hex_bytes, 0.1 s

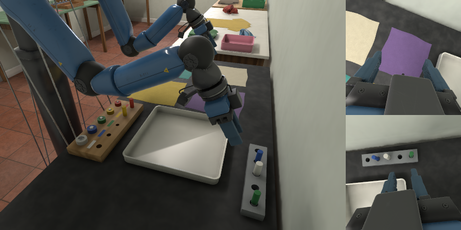R 156 363 431, 48 87 -12, -26 0 -97, 34. L 181 344 1000, 57 82 -8, -14 0 -99, 92. Base. Camera 594, 0 58 82, 100 0 0

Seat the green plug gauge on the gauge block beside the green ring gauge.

8A48708297EE7E3831A42800800800800800800058800800800
